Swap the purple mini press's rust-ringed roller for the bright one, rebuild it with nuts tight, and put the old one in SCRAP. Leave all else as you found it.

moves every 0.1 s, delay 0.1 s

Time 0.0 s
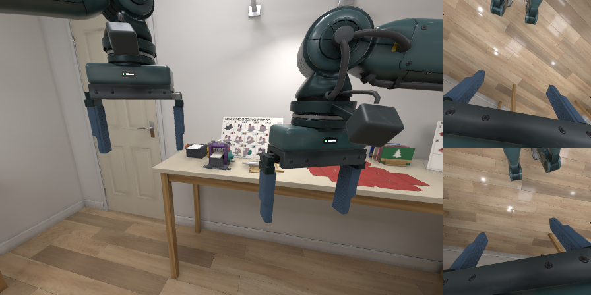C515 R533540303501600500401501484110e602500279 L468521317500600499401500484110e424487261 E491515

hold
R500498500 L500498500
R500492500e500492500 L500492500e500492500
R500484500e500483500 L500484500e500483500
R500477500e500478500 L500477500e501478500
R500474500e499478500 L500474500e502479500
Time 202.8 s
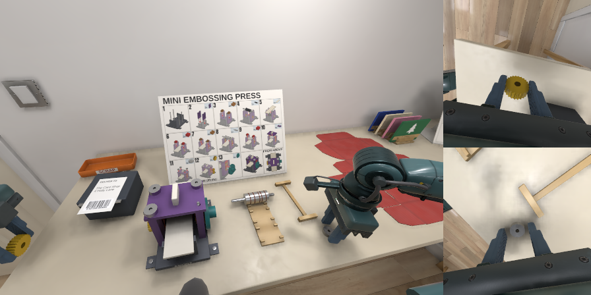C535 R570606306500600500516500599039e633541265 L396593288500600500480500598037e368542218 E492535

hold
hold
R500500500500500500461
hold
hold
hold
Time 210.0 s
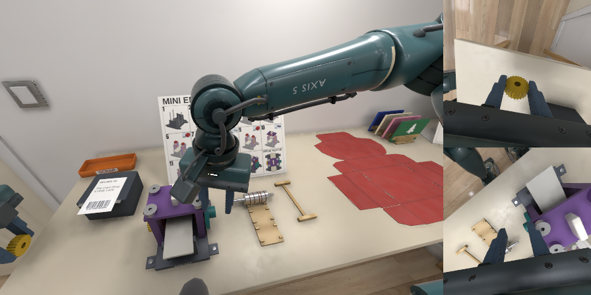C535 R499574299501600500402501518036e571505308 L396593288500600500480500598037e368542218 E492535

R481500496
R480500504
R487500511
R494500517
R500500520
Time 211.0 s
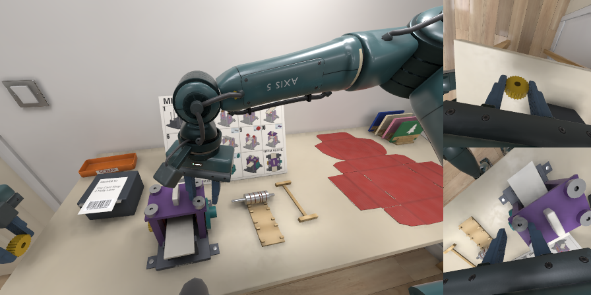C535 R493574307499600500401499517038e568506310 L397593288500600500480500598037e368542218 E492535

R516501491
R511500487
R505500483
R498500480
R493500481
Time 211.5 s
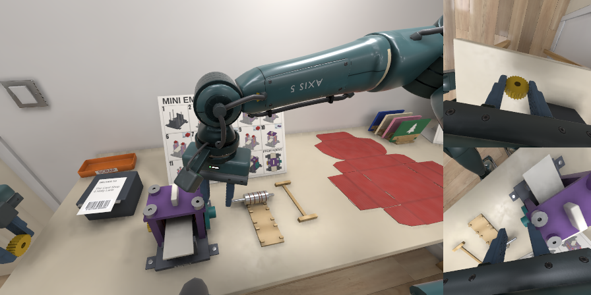C535 R500574303500600500402500518037e573506308 L396593288500600500480500598037e368542218 E492535

R491500484
R486500490
R481500496
R480500506
R485500511e489499501
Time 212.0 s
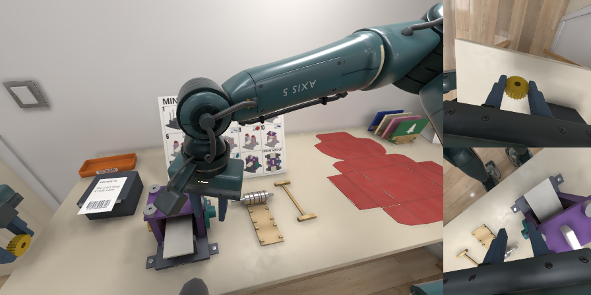C535 R495574297501600499401501517037e566505309 L397593288500600500480500598037e368542219 E492535

R493500517
R500500520
R505500519
R505500516
R501500511
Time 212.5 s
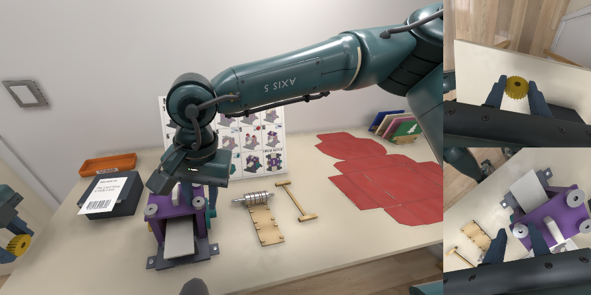C535 R492574305499600499401499517038e566506310 L397593288500600500480500598037e368542218 E492535

R498501506500496499500
R495501495500476500500
R494501488501455500500e494509505
R497501491501445500500e496511506
R499501496500443500500e499513507
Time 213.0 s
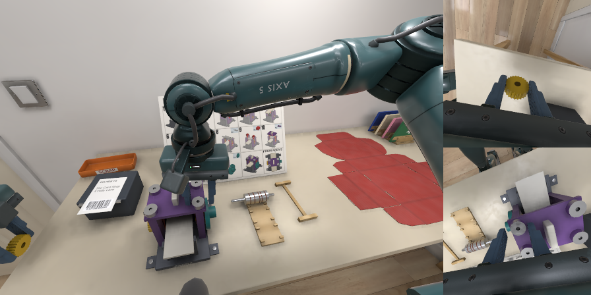C535 R490574304500600500402500481037e564509311 L397593288500600500480500598037e368542218 E492535

R500501500500443500500e500514506
R500500500501446500500
R500500500501467500500
hold
hold
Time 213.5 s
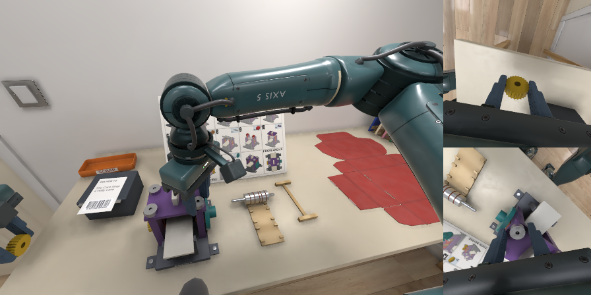C535 R490574303500600500458500409037e564516314 L397593288500600500480500598037e368542218 E492535

hold
R500500500500500500463
hold
hold
hold
hold
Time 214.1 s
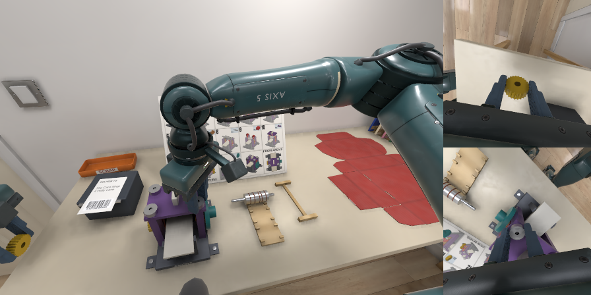C535 R490574303500600500458500409025e564516314 L397593288500600500480500598037e368542218 E492535

hold
R500500501500513500500
R500500501499535500500
R500500501499549500500e500487495
R500500501499554500500
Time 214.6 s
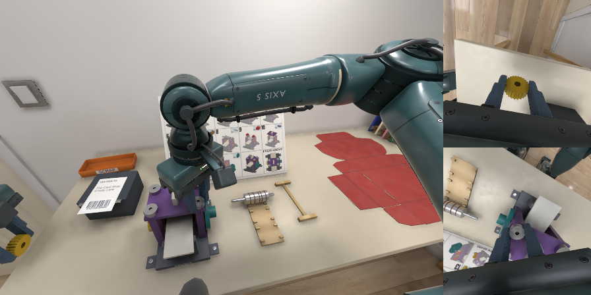C535 R490574303500600500423500436025e564513313 L396593288500600500480500598037e368542218 E492535

R500500501499555500500
R500500501499556500500e500484492
R500500501499555500500
R500500501500555500500
R500499501500555500500e498482490
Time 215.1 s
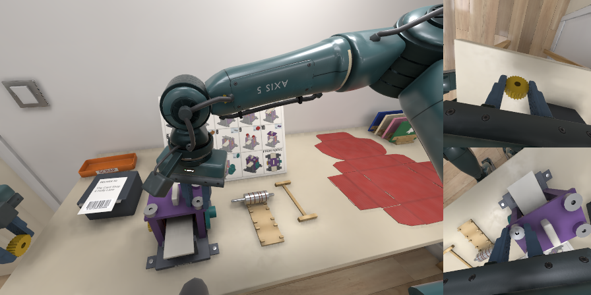C535 R490574303500600500405500532025e563505309 L396593288500600500480500598037e368542218 E492535

R500499501500556500500
R500499501500555500500e496481488
R500499501499555500500
R500499501499555500500
R500499501499555500500e493480484
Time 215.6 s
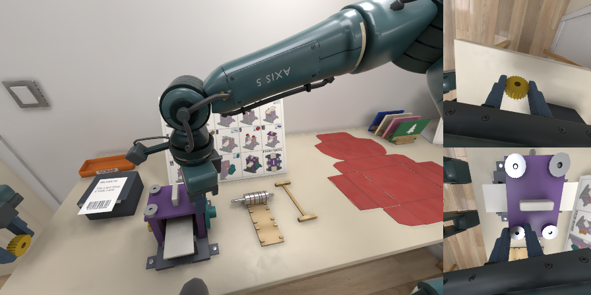C535 R490575303499600500481500598025e561496303 L396593288500600500480500598037e368542218 E492535

R500499500500555500500
R500499501500556500500
R500500501499557500500
R500500500500556500500e487481480
R500500500500555499500
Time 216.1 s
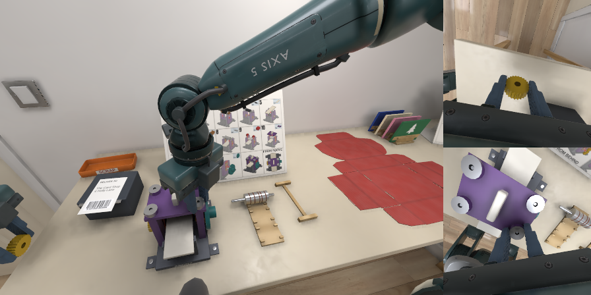C535 R490575303500600500574500567026e556485294 L396593288500600500480500598037e368542218 E492535

R500500500499556499500
R500500500500556500500e484484476
R500500500500555500500e487488481
R500500500500556500500e493495491
R500500500500555500500e498499498
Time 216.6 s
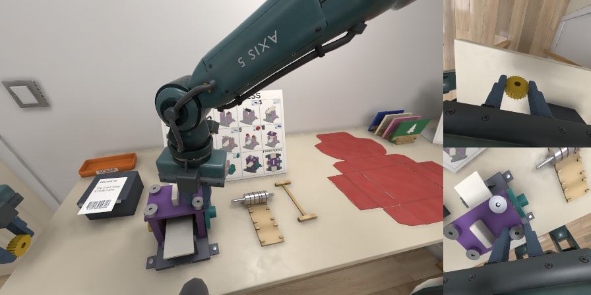C535 R490575303500600501598500480025e550479285 L397593288500600500480500598037e368542218 E492535

R500500500499556500500e500500500
R500499500499556500500e499500500
R500500500500544500500e499499498
R500500500500521500500
R500500500500506500500
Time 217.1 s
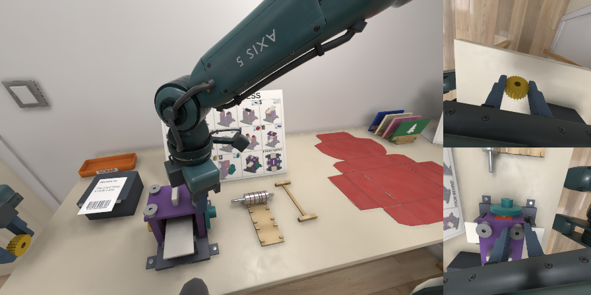C535 R490574303500600500545500411025e549479284 L396593288500600500480500598037e368542218 E492535

hold
hold
R500500500500509500500
R500500500500516500500
R500500500500513500500
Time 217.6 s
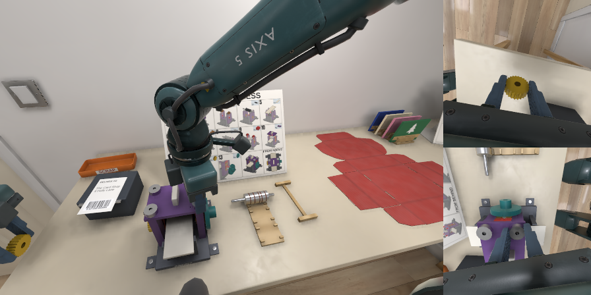C535 R490574303500600500534500406025e548478282 L396593288500600500480500598037e368542218 E492535

hold
hold
R500500500500502500515
hold
hold
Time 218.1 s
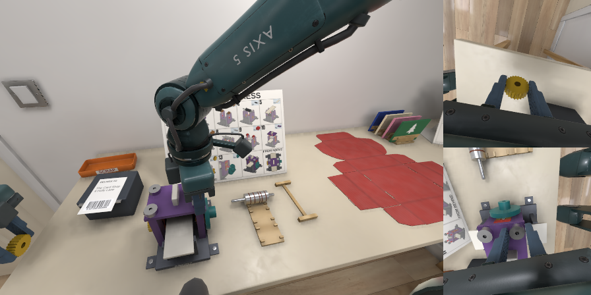C535 R490574303500600500529500404039e548478282 L396593288500600500480500598037e368542218 E492535

hold
R501498500 L501498500
R502489500500498500500 L507491502500499499500
R505479501500494500500 L516484504501500497500
R521475505500483500500e539503510 L533482507501500495500
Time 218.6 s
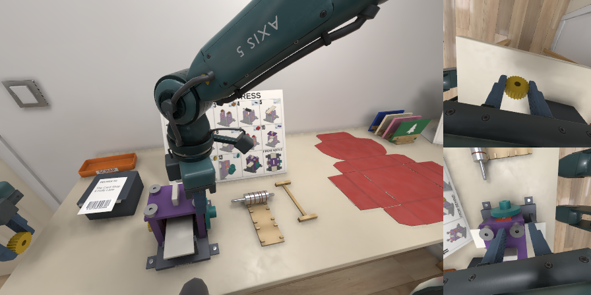C535 R490571303500600500532500405039e549477281 L399590289501600501479500598037e368541219 E492535

R538475508500472500500e562514521 L547483511501500494500
R550481512500466500500e568519516 L555487514501500493500
R555487513500464499500 L557492514502500492500
R556491511500463499500 L557496513502500492500
R557494512500463500500 L558498514501500492500
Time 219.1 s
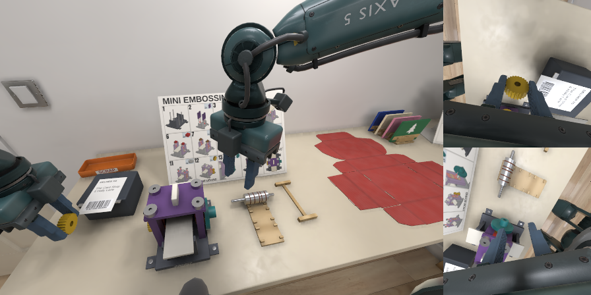C535 R514560309500600500578500437039e579484287 L425583295513599503479499598037e370530234 E492535

R558496513500463500500 L557501514501500493500
R558496512501463499500e554539492 L553504513502500493500
R558498511501463499500 L540507509502500494500
R557499512500464499500 L525507506501500496500
R556500512500464499500 L511505503
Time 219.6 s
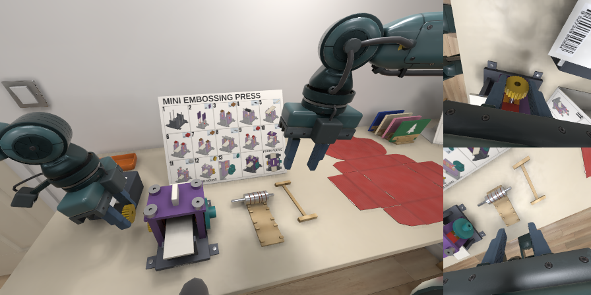C535 R548558316499600500600501510039e615507281 L452585302524597506479500598037e378521256 E492535

R557501512501463499500 L503502501
R557503512501464499500e525531478
R552504511500467499500
R540506508500473499500
R526507506500482499500
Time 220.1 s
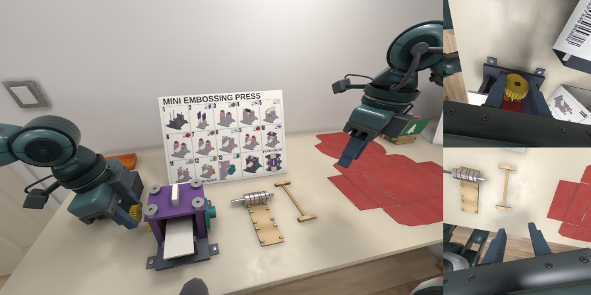C535 R575560322499600501578501563039e627522272 L453586302525597506479500598037e378521257 E492535

R513504503500491499500
R503501501500497499500
hold
hold
hold
